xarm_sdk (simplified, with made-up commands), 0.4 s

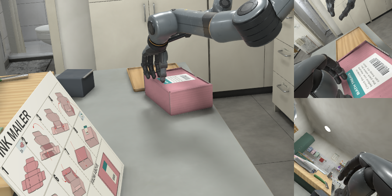R 471 -256 984, 79 21 -57, 55 13 82, 17, tips 17 30 124, 25 64 124, 6 64 124, -14 64 120. L 509 -37 883, -4 -3 -100, -33 94 -2, 35, tips 16 -21 124, 26 -72 125, 6 -72 125, -15 -72 121. Base. Camera 557 1354 1321, 0 -94 -35, -100 3 -7
right.set_servo_cartesian([471.2, -255.5, 983.7, 124.6, -0.6, 104.6])
right.set_gripper_position(153)
right.move_thumb(16.8, 29.8, 123.5)
right.move_index(25.0, 63.7, 124.2)
right.move_middle(5.6, 63.6, 124.4)
right.move_ring(-14.1, 64.1, 120.4)
left.set_servo_cartesian([508.7, -37.1, 883.2, -179.0, -2.7, -160.7])
left.set_gripper_position(312)
left.move_thumb(16.2, -20.5, 123.9)
left.move_index(25.8, -72.2, 125.0)
left.move_middle(5.6, -72.3, 124.6)
left.move_ring(-14.9, -72.5, 120.9)
base.move(0.0, 0.0, 0.0)

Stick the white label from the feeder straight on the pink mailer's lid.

right.set_servo_cartesian([470.3, -256.3, 983.5, 124.6, -0.6, 104.6])
right.set_gripper_position(155)
right.move_thumb(16.8, 30.0, 123.5)
right.move_index(25.1, 63.7, 124.2)
right.move_middle(5.6, 63.2, 124.4)
right.move_ring(-13.9, 63.7, 120.5)
left.set_servo_cartesian([508.2, -37.9, 890.0, -178.9, -2.7, -160.7])
left.set_gripper_position(305)
left.move_thumb(16.2, -21.5, 123.9)
left.move_index(25.7, -72.4, 125.2)
left.move_middle(5.6, -72.2, 124.7)
left.move_ring(-15.2, -72.7, 120.9)
